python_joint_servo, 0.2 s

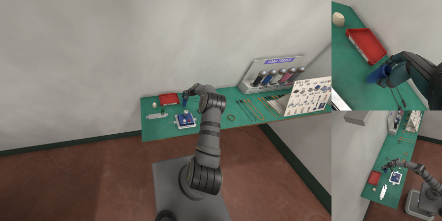R joints 25 57 9 69 27 25 -53, 643 -142 889, 0 0 -100, 99 16 0, 35, tips 13 14 105, 21 61 105, 5 61 105. Torso joints 591. Base. Camera 15 144 1558, 62 -12 -78, -18 -98 0
arm.servo_j([0.435, 0.994, 0.152, 1.198, 0.472, 0.433, -0.927])
arm.gripper.move(0.035)
arm.move_thumb(0.013, 0.014, 0.105)
arm.move_index(0.021, 0.061, 0.105)
arm.move_middle(0.005, 0.061, 0.105)
torso.move(0.591)
base.move(0.000, 0.000, 0.000)

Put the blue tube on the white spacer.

arm.servo_j([0.477, 0.919, 0.193, 1.287, 0.473, 0.442, -0.983])
arm.gripper.move(0.020)
arm.move_thumb(0.014, 0.024, 0.103)
arm.move_index(0.020, 0.056, 0.105)
arm.move_middle(0.005, 0.056, 0.103)
